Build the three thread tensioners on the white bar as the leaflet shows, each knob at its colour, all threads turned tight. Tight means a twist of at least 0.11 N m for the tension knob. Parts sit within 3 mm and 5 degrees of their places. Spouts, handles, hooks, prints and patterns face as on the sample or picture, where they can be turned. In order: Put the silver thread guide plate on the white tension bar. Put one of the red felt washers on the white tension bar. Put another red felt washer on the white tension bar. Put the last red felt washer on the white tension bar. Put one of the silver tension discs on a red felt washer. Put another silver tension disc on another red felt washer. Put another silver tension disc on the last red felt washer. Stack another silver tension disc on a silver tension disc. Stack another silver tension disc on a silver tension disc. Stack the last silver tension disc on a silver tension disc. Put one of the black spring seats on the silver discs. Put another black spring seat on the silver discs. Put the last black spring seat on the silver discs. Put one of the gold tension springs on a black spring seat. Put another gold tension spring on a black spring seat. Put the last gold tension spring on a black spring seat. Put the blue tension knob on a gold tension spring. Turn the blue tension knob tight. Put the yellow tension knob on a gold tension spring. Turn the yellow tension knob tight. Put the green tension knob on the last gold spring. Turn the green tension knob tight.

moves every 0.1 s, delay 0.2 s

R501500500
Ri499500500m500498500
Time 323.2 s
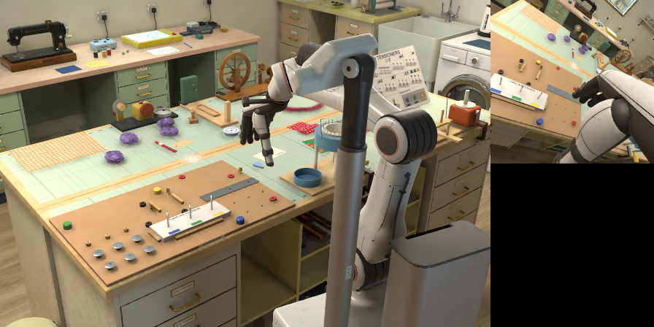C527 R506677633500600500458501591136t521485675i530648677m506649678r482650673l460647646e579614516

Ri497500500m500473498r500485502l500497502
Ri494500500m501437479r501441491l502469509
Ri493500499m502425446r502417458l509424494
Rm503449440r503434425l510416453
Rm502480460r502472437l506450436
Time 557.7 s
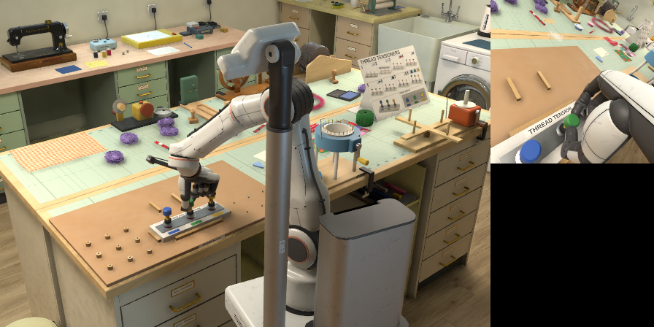C527 R453738652488599505534500594009t522545654i525587656m509563589r486561579l469560572e523615565

R500498500499517500500
R500498500500520500500
R500498500500519499500
R501498500499513499500
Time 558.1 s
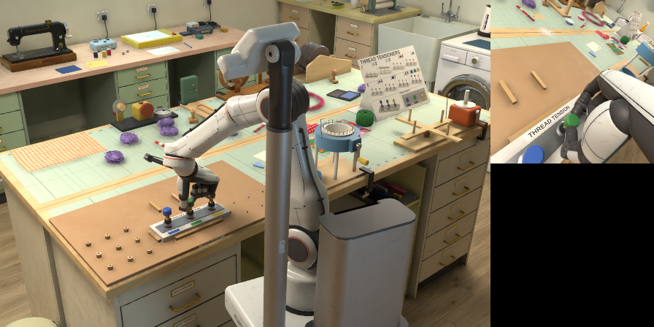C527 R453738652489599506546500589009t522545654i525587656m509563589r486561579l469560572e520616567

R501498500499508500500t507514494
hold
hold
R501498500499505500500
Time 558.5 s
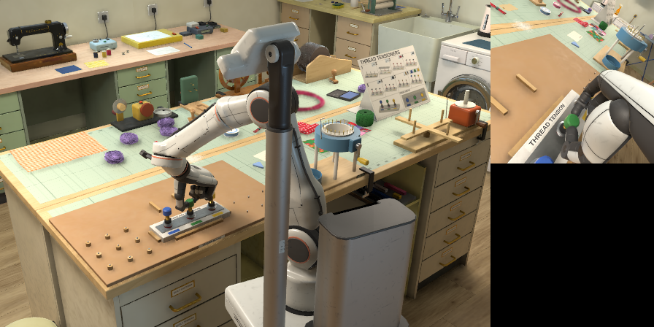C527 R453738652491599508563499578009t521545654i525587656m509563589r486561579l469560572e515617569

R501498500499510500500
R500498500499516500500
R500498500499520500500
R500498500499522500500
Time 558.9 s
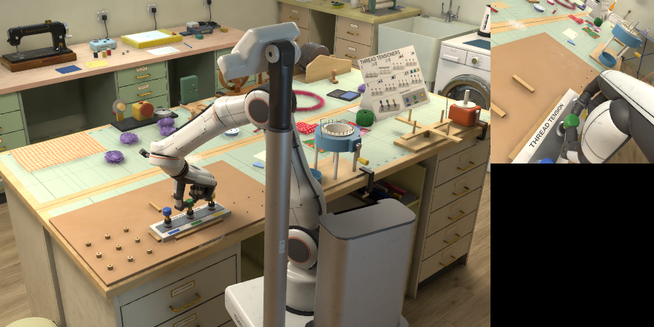C527 R453738652491599509568499573009t522544654i525587656m509563589r486561579l469560572e513618570

R500498500499522500500
R500498500499518500500
R500498500499513500500
R501498500499507500500
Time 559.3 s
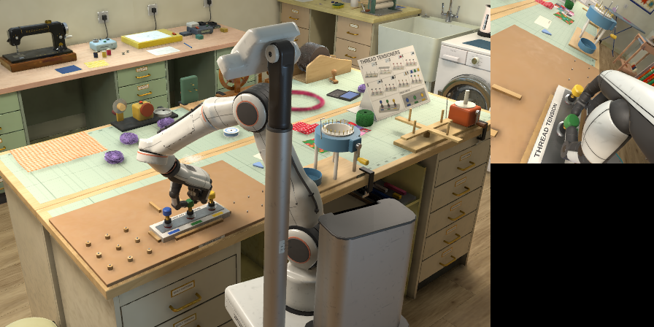C527 R453738651494599511587499550009t521544654i525587656m509563589r486561579l469560572e506622575

R501498500
hold
Rt509514494
R501498500499502501500
R501498500499506501500
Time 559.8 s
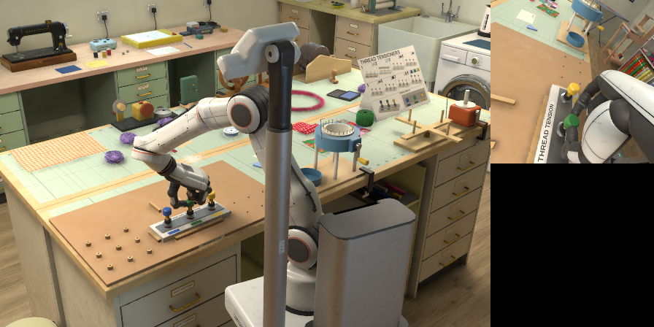C527 R453738651496599512592499540009t521545654i525587656m509563589r486561579l469560572e503623576

R501498500499511500500
R500498500499517500500
R500499499499521500500
R500499500499519500500
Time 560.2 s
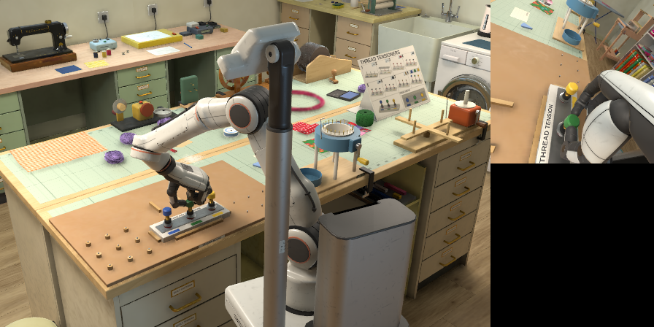C527 R453738651496599512594499533010t522544654i525587656m509563589r486561579l469560572e502624578

R500499501499515500500
R501499501499508501500
hold
hold
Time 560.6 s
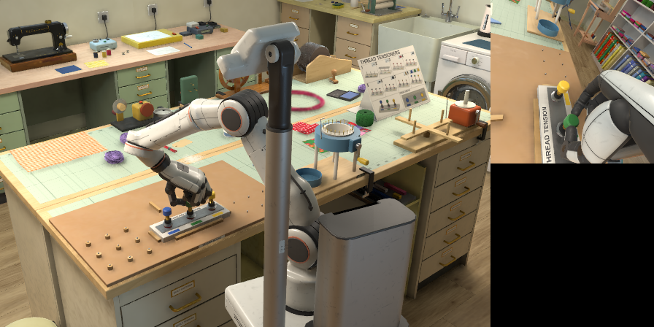C527 R453738651500599513600499508009t522545653i525587656m509563589r486561579l469560572e497628582

R501499500499501500500t503507498i501494498
Rt499500500i500499500
Rt500499500i500501500
Rt500499500i500501500
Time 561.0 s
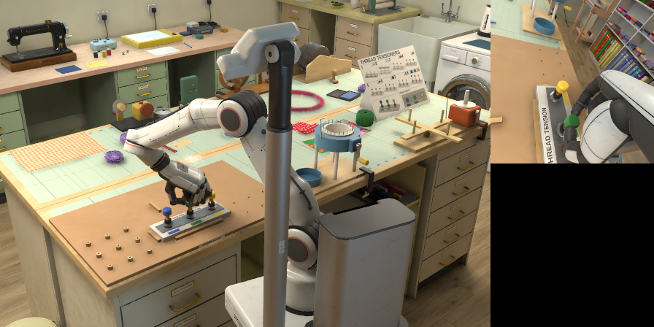C527 R453738651500599513600499506010t524544654i525587656m509563589r486561579l469560572e497629583

Rt501498499i500502499
Rt501498499i500502499
Rt500491500i499510499m500499506r500498505l501498505
Rt498488508i498514505m500498510l500498504
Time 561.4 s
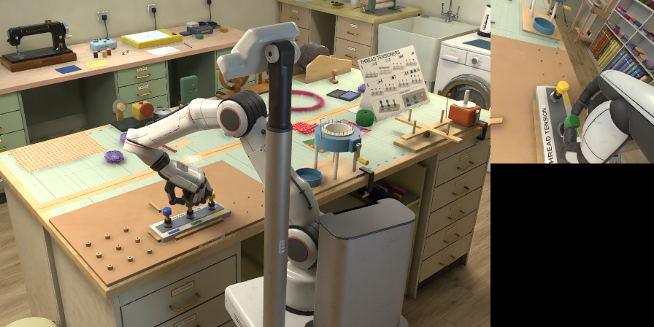C527 R453737652500599512600499505013t524542654i525589656m509563589r486561579l469560572e497629583

Rt495486515i497516515m500498510r500497509l501497508
Rt498487520i498509518m500500508r500499506l500499505
Rt500492513m500501506r500500505l500500504
Ri500503505r500500503l500500502
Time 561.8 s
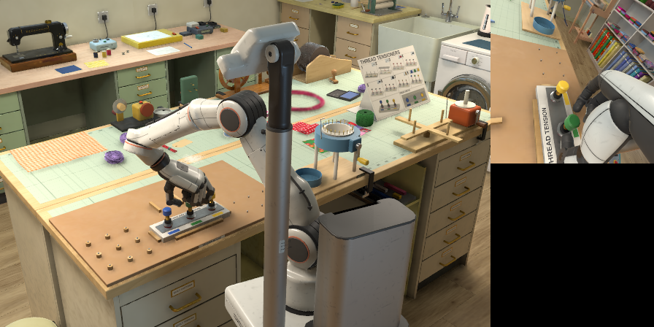C527 R453738652500599512600499505033t522529662i522605664m509561599r486558586l469557577e497629583

Rm500500502r500500503l501500502
Rl501500502
Rt500501499r500499502l501500502
R501498499t500499500
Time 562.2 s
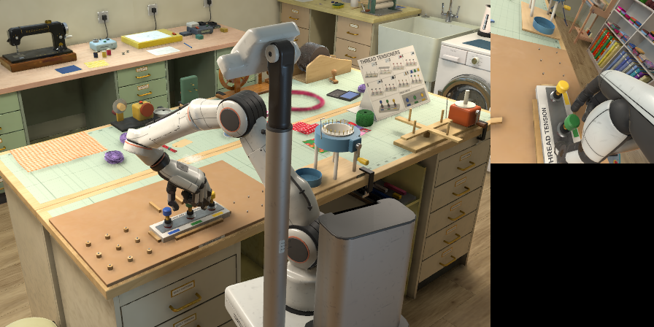C527 R453738651500599512600499505044t522521676i521611676m509562605r486558592l469556582e497629583

R501495499t500499500l500499501
R502491500
R502482500
R502470499500499500500
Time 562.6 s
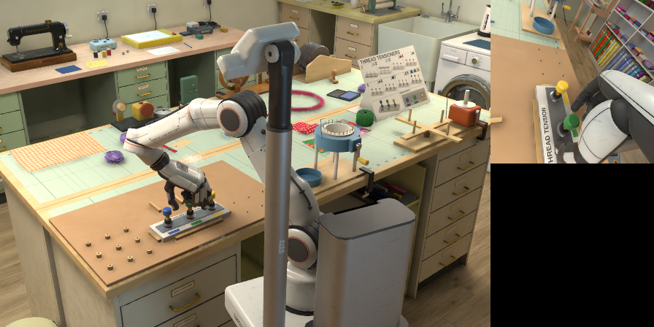C527 R453737651500599512600499505045t522521675i521612676m509562605r486557594l470556584e497629583

R503463496500496500500l501500500
R506463493500493500500
R509467490500489500500
R512475488500484500500
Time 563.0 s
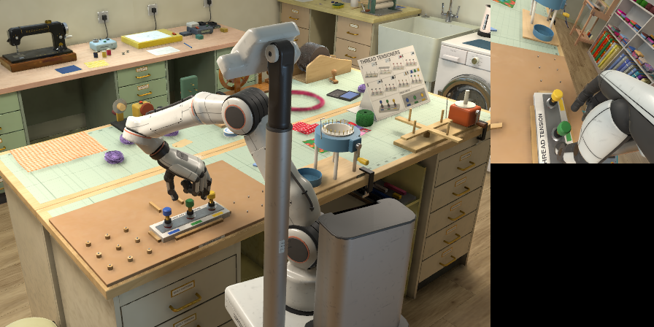C527 R453726651499599512600500508045t522520675i521612676m509562605r486557594l469556584e501626580

R514479485500481500500
R514482485500481500500
R513483485500482499500
R514484485501482499500
